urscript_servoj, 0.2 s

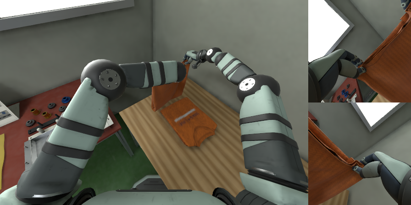R joints 108 17 24 39 -14 -25 -38, 774 -201 346, 32 18 -93, 82 44 37, 0, tips 21 39 103, 18 52 107, 5 39 102, -11 39 102. L joints 121 -16 53 66 71 14 17, 642 -13 355, 38 8 -92, -84 -38 -38, 3, tips 12 -32 103, 18 -47 106, 4 -48 105, -11 -43 103. Torso joints 839. Base. Head 0 52. Camera 133 -1 765, 61 0 -79, 0 -100 0
servoj([1.8773, 0.3049, 0.4237, 0.6787, -0.2405, -0.4440, -0.6691]) # right
rq_move(255) # right
set_thumb([0.021, 0.039, 0.103]) # right
set_index([0.018, 0.052, 0.107]) # right
set_middle([0.005, 0.039, 0.102]) # right
set_ring([-0.011, 0.039, 0.102]) # right
servoj([2.1053, -0.2867, 0.9227, 1.1550, 1.2425, 0.2378, 0.2932]) # left
rq_move(246) # left
set_thumb([0.012, -0.032, 0.103]) # left
set_index([0.018, -0.047, 0.106]) # left
set_middle([0.004, -0.048, 0.105]) # left
set_ring([-0.011, -0.043, 0.103]) # left
set_torso([0.839])
set_base([0.000, 0.000, 0.0000])
set_head([-0.0008, 0.9061])

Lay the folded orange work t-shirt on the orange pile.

servoj([1.8719, 0.3260, 0.4253, 0.6901, -0.2591, -0.4167, -0.6774]) # right
set_thumb([0.019, 0.070, 0.081]) # right
set_index([0.016, 0.020, 0.091]) # right
set_middle([0.004, 0.034, 0.099]) # right
servoj([2.0965, -0.3024, 0.9118, 1.1468, 1.2236, 0.2586, 0.2925]) # left
rq_move(255) # left
set_thumb([0.019, -0.069, 0.080]) # left
set_index([0.016, -0.022, 0.093]) # left
set_middle([0.004, -0.035, 0.099]) # left
set_ring([-0.010, -0.041, 0.102]) # left
set_base([0.000, 0.000, 0.0003])
set_head([0.0016, 0.9070])
